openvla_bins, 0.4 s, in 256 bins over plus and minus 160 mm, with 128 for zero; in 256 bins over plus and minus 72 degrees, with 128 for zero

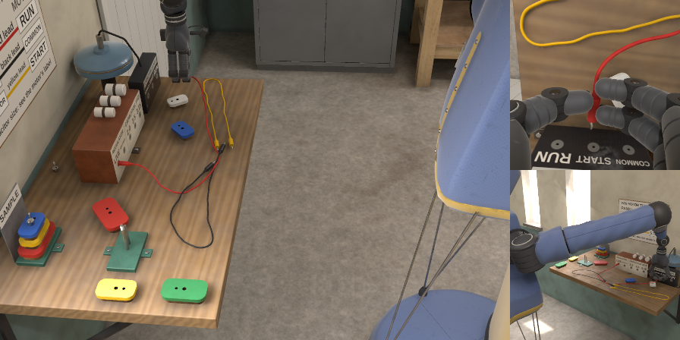R -211 -276 1879, 5 77 63, -7 63 -77, 1, tips 0 -13 159, 15 9 160, -15 12 161. Base. Camera 1057, -4 -77 -64

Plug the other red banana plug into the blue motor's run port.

106 123 167 128 126 125 0 128 130 127 128 127 128 128 126 127 128 128 128
